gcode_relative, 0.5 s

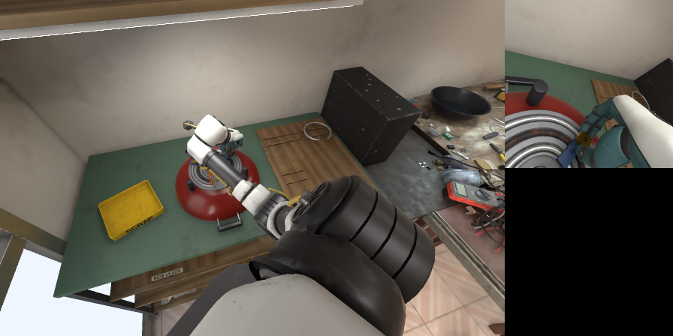R 469 -449 132, -1 0 -100, 29 -96 0, 17, tips 16 30 124, 24 63 126, 6 62 125, -9 40 60, -21 39 55. Base. Head -51 51. Camera 39 -63 732, 40 -49 -78, -78 -63 0

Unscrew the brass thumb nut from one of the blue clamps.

G91 G1 X-0.3 Y-0.1 Z0.3 A0.0 B-0.2 C54.2 S1.8
M100 (thumb) -0.6 3.1 -1.3
M100 (index) 0.1 -0.6 -0.9
M100 (middle) 0.2 -1.0 -0.5
M100 (ring) -0.4 0.4 -1.6
M100 (little) -0.3 1.1 -2.3
